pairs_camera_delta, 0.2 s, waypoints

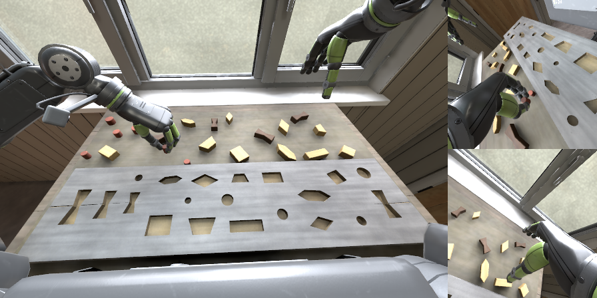R 218 -165 356, 0 63 78, -4 -78 63, 96, tips 15 -12 123, 21 106 124, 4 106 125, -13 107 122, -28 104 102. L -161 -8 404, -1 62 78, -100 -3 1, 7, tips 15 -35 124, 24 -58 126, 7 -57 125, -10 -43 56, -22 -42 51. Base. Head -2 51. Camera 422, 0 -63 -78

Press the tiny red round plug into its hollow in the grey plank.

R: position x=+0 y=+0 z=+0 rotation rx=+0.1 ry=+0.0 rz=+0.0 | L: position x=+30 y=+43 z=-32 rotation rx=-0.1 ry=+5.0 rz=+6.2 grip=-7 thumb thumb_x=+1 thumb_y=-12 thumb_z=-4 index index_x=-2 index_y=+7 index_z=-2 middle middle_x=+0 middle_y=+5 middle_z=-2 ring ring_x=+0 ring_y=+0 ring_z=+0 little little_x=+0 little_y=+0 little_z=+0
